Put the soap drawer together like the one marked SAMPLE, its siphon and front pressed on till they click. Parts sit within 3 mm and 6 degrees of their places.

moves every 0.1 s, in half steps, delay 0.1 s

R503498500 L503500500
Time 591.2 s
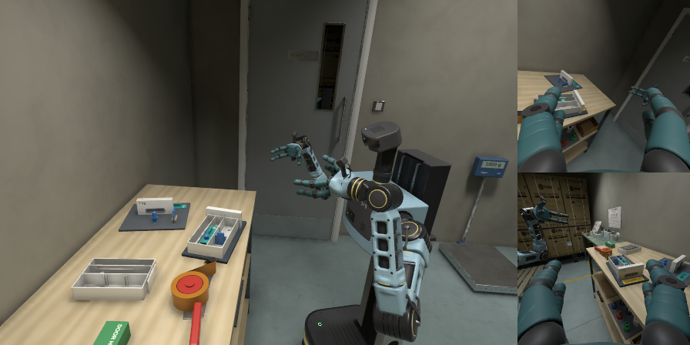C523 R533608560455507411411504545112t519434631i519566631m481566631r481434631e599669607 L541582445437507577570462561112t519566631i519434631m481434631r481566631e588649378

R503496500 L503496500
R503492500e500492500 L503492500e500492500
R502484499e500484500 L502482499e500484500
R502472499e500474500 L502474499e500474500
R502462499e500464500 L503462497e500464500
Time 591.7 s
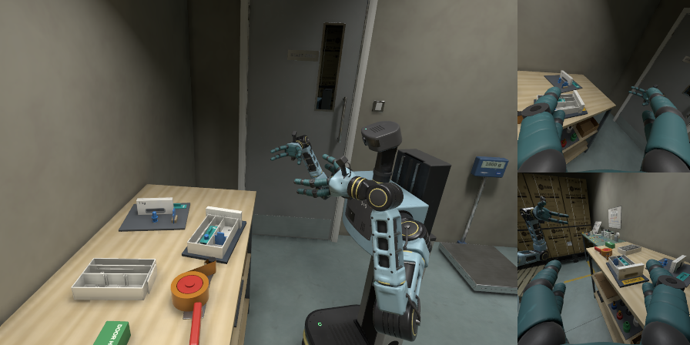C523 R533607561455507411411504545112t519434631i519566631m481566631r481434631e598667607 L541580445437507577570462561112t519566631i519434631m481434631r481566631e588647378

R503452500e500454500 L504452499e500454500
R503442500e498444501 L504442499e500444500
R503434500e497436503 L503434500e497436500
R502428499e495432504 L502428499e497430500
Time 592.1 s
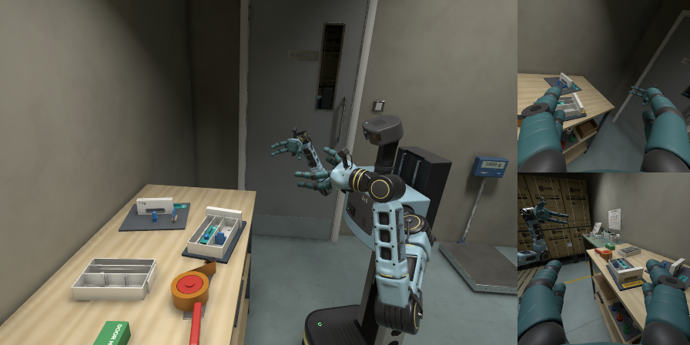C523 R533599561455507411411504545112t519434631i519566631m481566631r481434631e598659607 L541572445437507577570462561112t519566631i519434631m481434631r481566631e587639378

R502428499e497432503 L502430499e497430500
R502430499e497432503 L502430499e497432500
R504434499e500436500 L503436500e500436500
R504436499e500438500 L503436500e500438500
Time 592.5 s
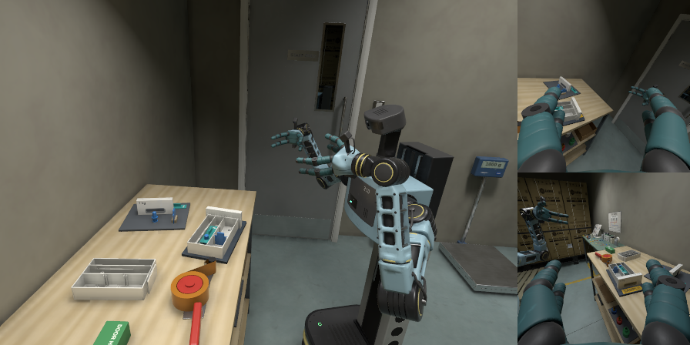C523 R533589561455507411411504545112t519434631i519566631m481566631r481434631e598649608 L541562445437507577570462561112t519566631i519434631m481434631r481566631e587629378

R504438499e500438500 L503438500e500440500
R502438499e500438500 L503438500e500438500
R502436499e498436501 L502436499e500438500
R502438499e500438500 L502438499e500440500
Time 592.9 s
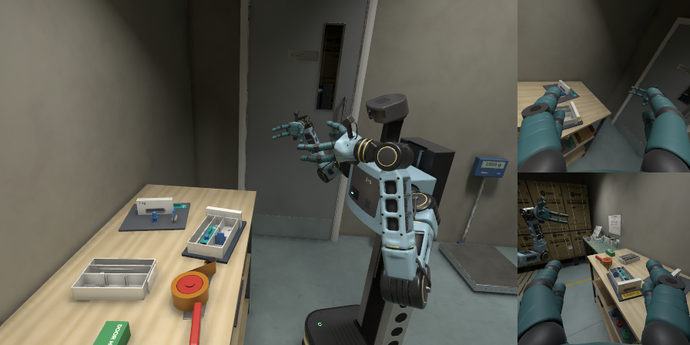C523 R533579560455507411411504545112t519434631i519566631m481566631r481434631e598640608 L541552445437507577570462561112t519566631i519434631m481434631r481566631e587619378

R503440500e502440499 L503440497e500442500
R503438500e500440500 L504440499e500440500
R503440500e500440500 L504440499e500442500
R503440500e500440500 L503440500e500442500
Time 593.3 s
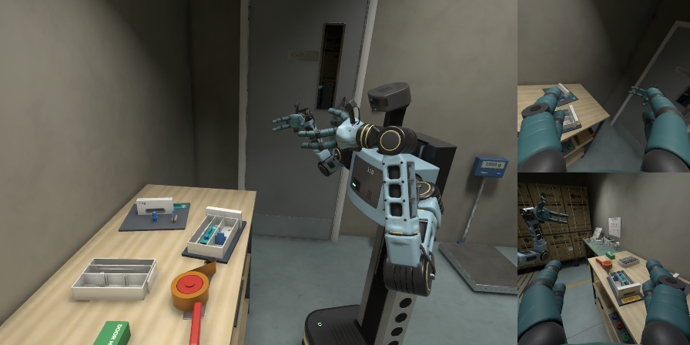C523 R533569561455507411411504545112t519434631i519566631m481566631r481434631e598630608 L541543445437507577570462561112t519566631i519434631m481434631r481566631e587610378

R502438499e500440500 L503438500e500440500
R502440499e502440499 L503440500e500440500
R503436497e500438500 L503438500e500438500
R504440499e502440499 L503440497e500440500
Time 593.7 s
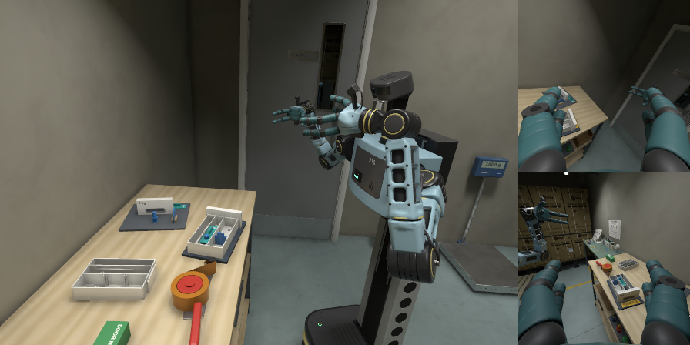C523 R533562560455507411411504545112t519434631i519566631m481566631r481434631e598621608 L541535445437507577570462561112t519566631i519434631m481434631r481566631e587601378

R504438499e500440500 L503438497e500440500
R503440500e500442500 L503440497e500442500
R503440500e498440501 L503440500e500440500
R503442500e500442500 L503442500e500444500
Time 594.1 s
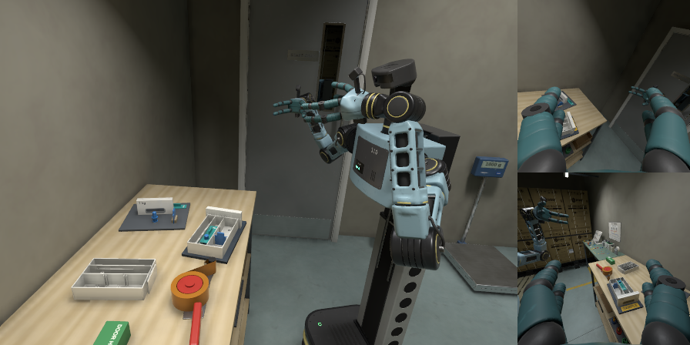C523 R533553560455507411411504545112t519434631i519566631m481566631r481434631e598612608 L541526445437507577570462561112t519566631i519434631m481434631r481566631e587592378

R503442500e500442500 L503442500e500444500
R502440499e500440500 L503440500e500442500
R502438499e500438500 L504438499e500440500
R503436497e500438500 L504438499e500438500
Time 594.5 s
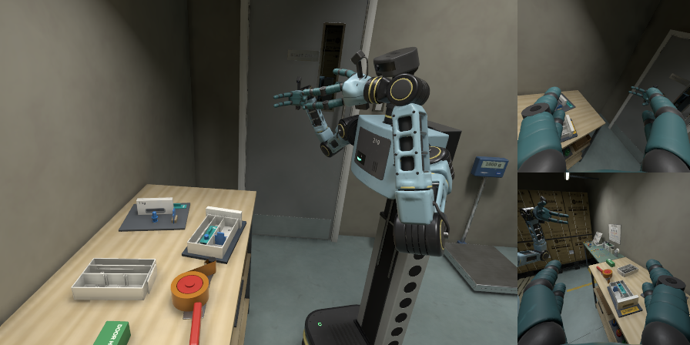C523 R533543561455507411411504545112t519434631i519566631m481566631r481434631e598603608 L541516445437507577570462561112t519566631i519434631m481434631r481566631e587583378

R504436499e500438500 L503438497e500438500
R504438499e500440500 L502438499e500440500
R503440500e500440500 L502440499e500440500
R503442500e500442500 L503440500e500442500
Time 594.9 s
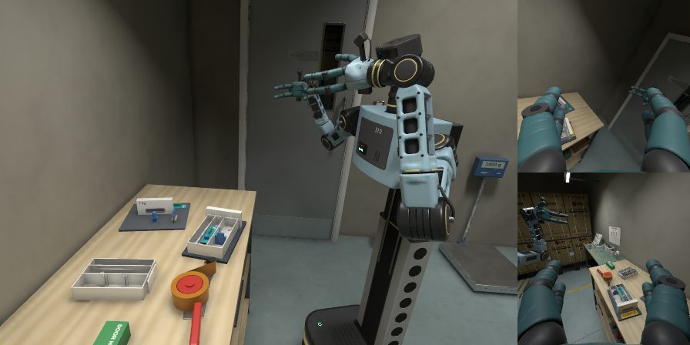C523 R533533560455507411411504545112t519434631i519566631m481566631r481434631e598594608 L541507445437507577570462561112t519566631i519434631m481434631r481566631e587574378

R503446500e502446499 L504446499e501448502
R503452500e503450495 L504452499e504454502
R503462497e505458493 L504462499e504464502
R503472497e505470496 L503472500e504474502
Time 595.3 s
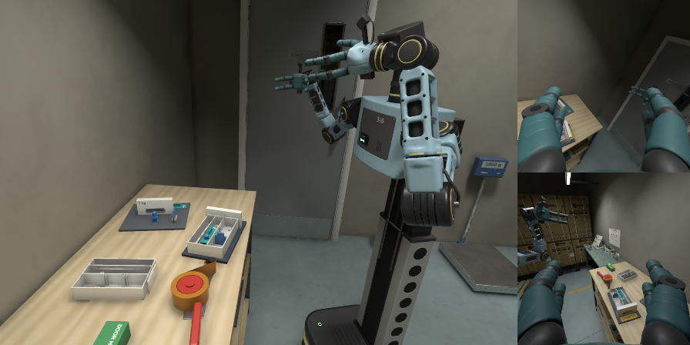C523 R533526561455507411411504545112t519434631i519566631m481566631r481434631e598587607 L541499445437507577570462561112t519566631i519434631m481434631r481566631e587567378

hold
hold
hold
R503496500
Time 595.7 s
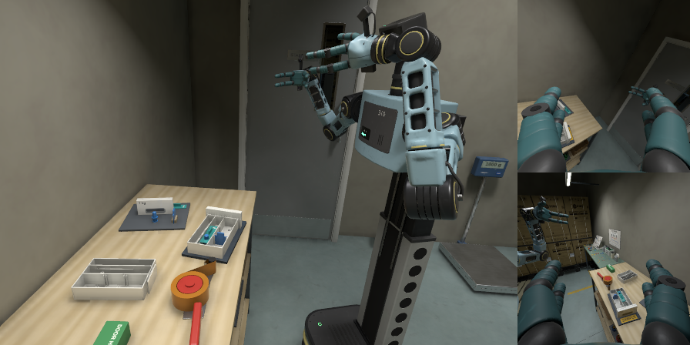C523 R533524560455507411411504545112t519434631i519566631m481566631r481434631e599585607 L541497445437507577570462561112t519566631i519434631m481434631r481566631e588565378

hold
hold
B501500502
B507501508
L503498497 B515502519
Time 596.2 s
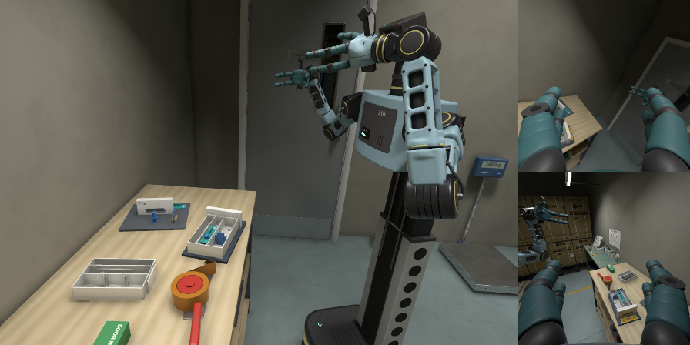C523 R532524560456507410410504544112t519434631i519566631m481566631r481434631e597584606 L541497444436507577569462561112t519566631i519434631m481434631r481566631e588565377

B524503530
B531504540
B539505549
B545506558
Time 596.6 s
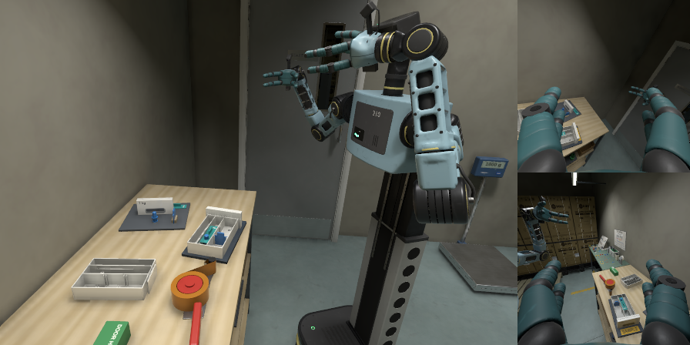C523 R514524545466507406406504535112t519434631i519566631m481566631r481434631e574584598 L536497431428507569562462568112t519566631i519434631m481434631r481566631e589565370

B551508565
B555509571
B559509575
B560510578
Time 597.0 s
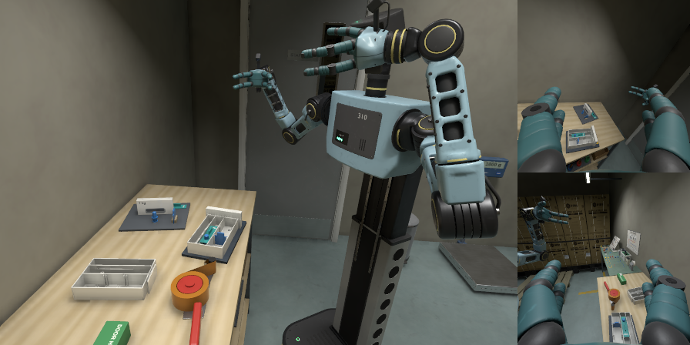C523 R482524509488507401401504513112t519434631i519566631m481566631r481434631e534584578 L528497402415507552545462580112t519566631i519434631m481434631r481566631e594565356

B561510579
B561510579
B560510577
B557510573
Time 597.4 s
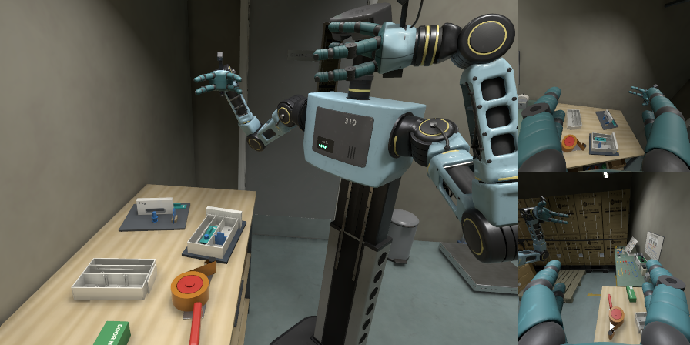C523 R459524466510507401401504490112t519434631i519566631m481566631r481434631e494584545 L528497373405507531526462588112t519566631i519434631m481434631r481566631e602565343

B553508568
B548507561
B542506554
B535505545
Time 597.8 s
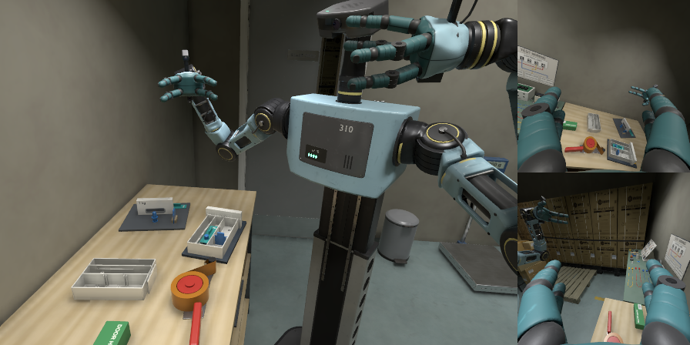C523 R449524434525507403403504475112t519434631i519566631m481566631r481434631e469585513 L532497352402507517513462591112t519566631i519434631m481434631r481566631e611564333

B527503535
B519502524
B510501513
hold
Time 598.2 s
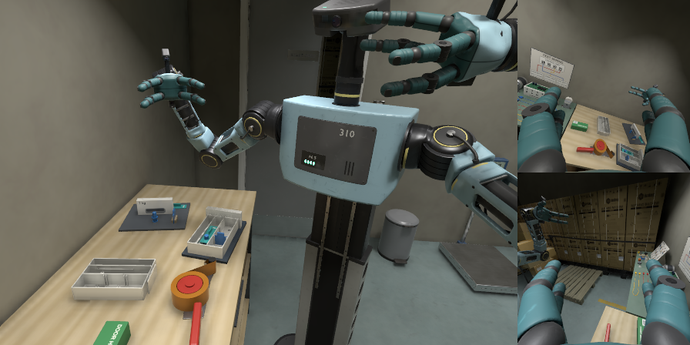C523 R447524418532507406405504468112t519434631i519566631m481566631r481434631e460585498 L535497343401507509506462592112t519566631i519434631m481434631r481566631e615564330

hold
hold
hold
hold
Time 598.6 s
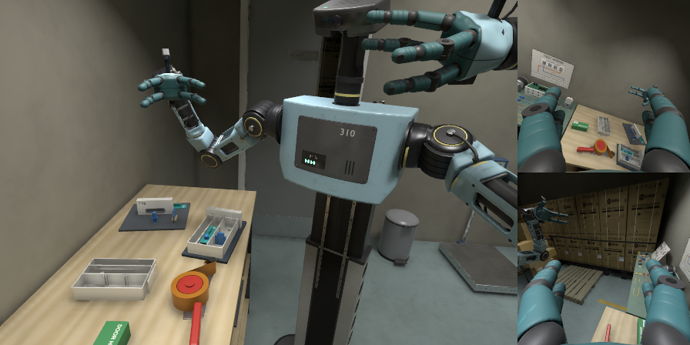C523 R447524419532507406405504468112t519434631i519566631m481566631r481434631e460584498 L535497344401507509506462592112t519566631i519434631m481434631r481566631e615564330

hold
hold
hold
hold
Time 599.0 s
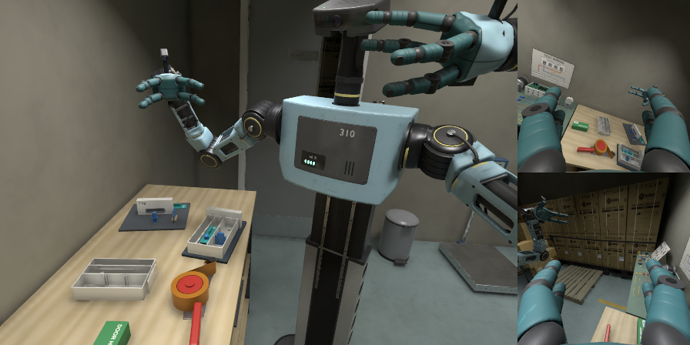C523 R447524418532507406405504468112t519434631i519566631m481566631r481434631e460584498 L535497343401507509506462592112t519566631i519434631m481434631r481566631e615564330

hold
hold
hold
R498516501501502502500t500512500i500488500m500488500r500512500
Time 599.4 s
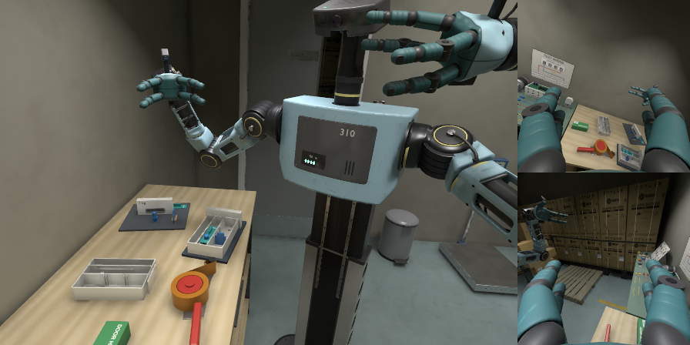C523 R447524419532507406405504468112t519434631i519566631m481566631r481434631e460584498 L535497343401507509506462592112t519566631i519434631m481434631r481566631e615564330

R492536506503504500500
R475570513508512504500t500511500i500489500m500489500r500511500
R455596521514522504500t500510499i500490499m500490499r500510499
R434616530522530505500t500511500i500490500m500490500r500510500e565536516
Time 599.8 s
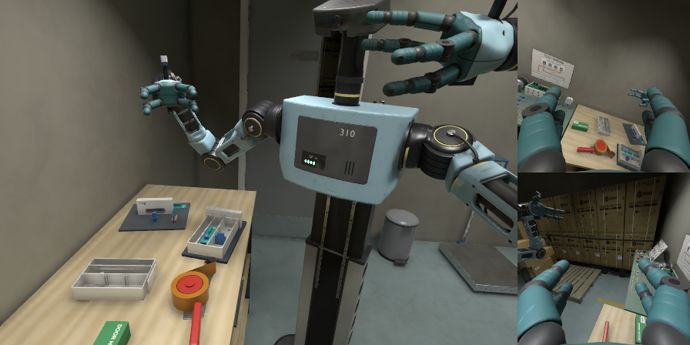C523 R442534420526511404403504474085t519450631i519551631m481551631r481449631e464589498 L535497343401507509506462592112t519566631i519434631m481434631r481566631e615564330

R421624539527536504500t500511500i500489500m500489500r500511500e566528521
R413626548529540504500t500512500i500489500m500489500r500511500e563518526
R410624558531542503500t500512500i500489500m500489500r500511500
R407620566533544502500t500512500i500489500m500489500r500511500
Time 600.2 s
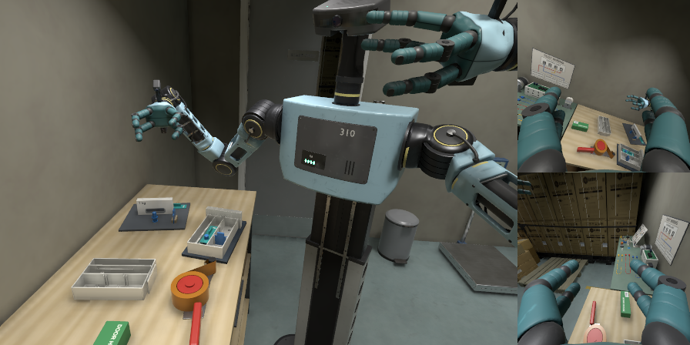C523 R430551426509523403400504492061t519463631i519540631m481540631r481460631e474593501 L535497343401507509506462592112t519566631i519434631m481434631r481566631e615565330

R408616573534544501500t500505500i500489500m500489500r500511500
R408612580534546498500t500505500i500495500m500495500r500505500
R410610586534546498500i500495500m500495500r500505500
R416608593533546496500t500507498i500492498m500492498r500508498
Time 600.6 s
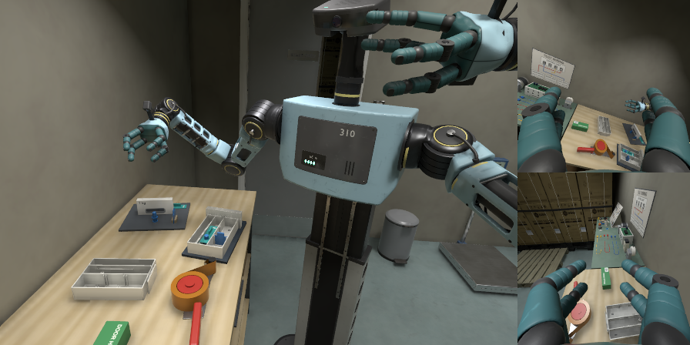C523 R415569437487538409401505515045t519470631i519532632m481532632r481468632e481594504 L535497343401507509506462592112t519566631i519434631m481434631r481566631e615564330

R418604598533546493500t500501500i500498500m500498500r500502500
R423604605534546491500i500499500m500499500r500501500
R427600609532546489500
R432598615531548487500
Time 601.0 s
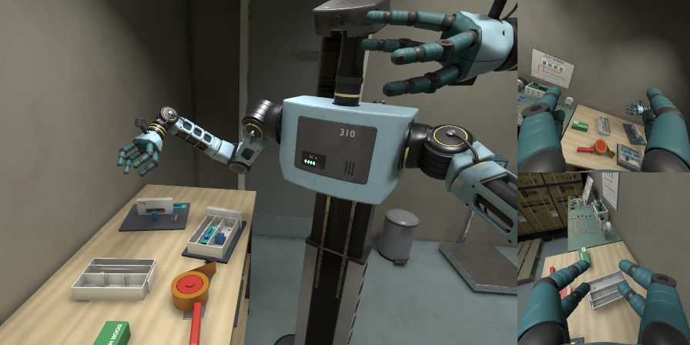C523 R402586452470553421408504538041t519472631i519529631m481529631r481471631e485592507 L535497343401507509506462592112t519566631i519434631m481434631r481566631e615565330

R437598619530548486500
R444596624530548486500
R451594626530548483500
R457594631529550482500
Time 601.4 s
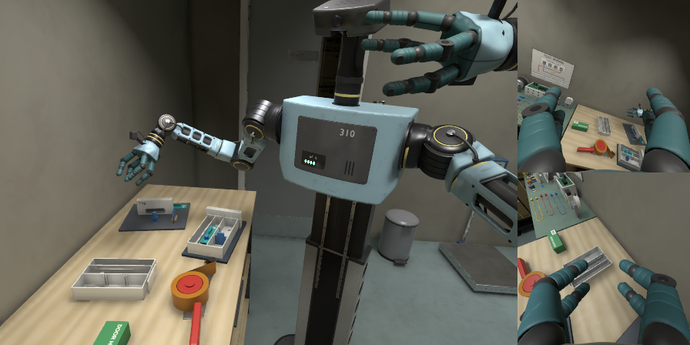C523 R392603472457569442422503562041t519471631i519529631m481529631r481471631e487590510 L535497343401507509506462592112t519566631i519434631m481434631r481566631e615565330

R464592633528550477500
R472592637527552476500
R479590636525552474500
R489590638524554473500
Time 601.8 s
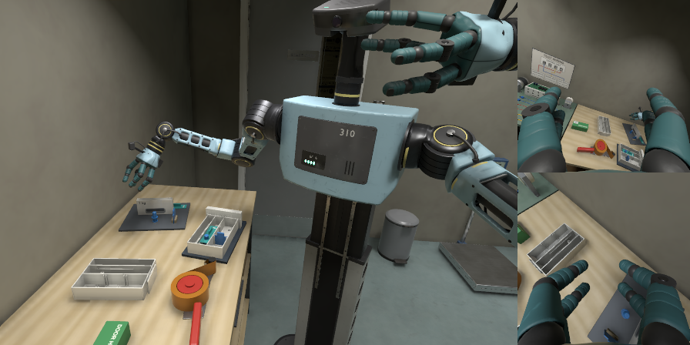C523 R387616491454579460438503578041t519471631i519529631m481529631r481471631e487588512 L535497343401507509506462592112t519566631i519434631m481434631r481566631e615565330

R496590637524554470500
R506590640522556467500
R514588636520558465500e473484504
R520586626516556466500
